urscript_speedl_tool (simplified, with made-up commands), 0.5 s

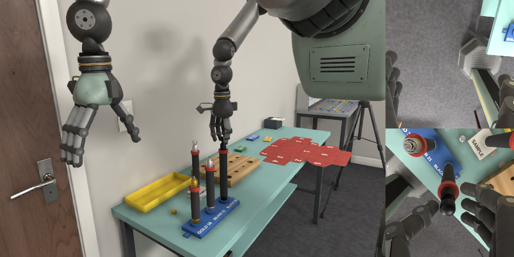R 100 281 899, 0 100 1, -30 0 95, 29, tips 0 -24 145, 23 22 146, 0 23 146, -23 22 146. L -184 157 488, 0 100 0, 62 0 78, 126, tips 0 76 145, 23 -74 147, 0 -74 147, -23 -74 147. Base. Camera 524, -1 26 97, 100 4 0

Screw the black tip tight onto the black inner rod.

right: speedl(in_tool([-0.001, -0.004, -0.001, 0.00, 0.00, 0.03]), a=5)
right: rq_move(251)
right: set_thumb([0.000, 0.009, 0.000])
right: set_index([0.000, -0.021, 0.000])
right: set_middle([0.000, -0.011, -0.002])
right: set_ring([0.000, -0.019, 0.000])
left: speedl(in_tool([0.000, 0.000, 0.000, 0.00, 0.00, 0.00]), a=5)
left: rq_move(0)
left: set_thumb([0.000, 0.000, 0.000])
left: set_index([0.000, 0.000, 0.000])
left: set_middle([0.000, 0.000, 0.000])
left: set_ring([0.000, 0.000, 0.000])
set_base([0.000, 0.000, 0.000])
